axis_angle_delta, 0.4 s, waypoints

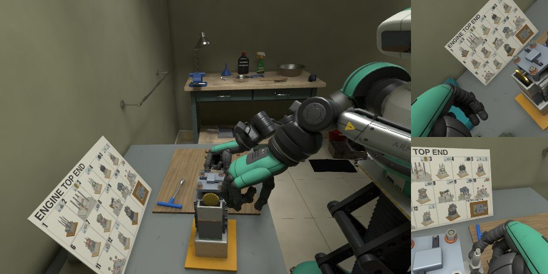R 582 13 204, 28 39 -88, 80 -59 -1, 2, tips 12 35 123, 26 60 126, 7 44 69, -9 40 61, -21 40 55. L 508 248 314, -2 0 -100, -99 17 2, 24, tips 15 -28 124, 24 -66 125, 6 -67 125, -10 -40 66, -21 -39 59. Base. Camera 562 617 646, 6 -89 -44, -100 -5 -4

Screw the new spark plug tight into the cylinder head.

right position: 0.2 0.0 -0.1; rotation: -0.01 0.00 1.00 30.1; gripper: 1.3; thumb: 0.2 -0.8 0.0; index: -0.4 0.7 0.0; middle: 0.0 0.0 0.3; ring: 0.0 0.0 0.2; little: 0.0 0.0 0.2
left position: 0.1 0.1 0.0; gripper: 2.3; thumb: 0.0 0.0 0.0; ring: 0.0 0.0 0.0; little: 0.0 0.0 0.0
base: 0.0 0.0 0.0
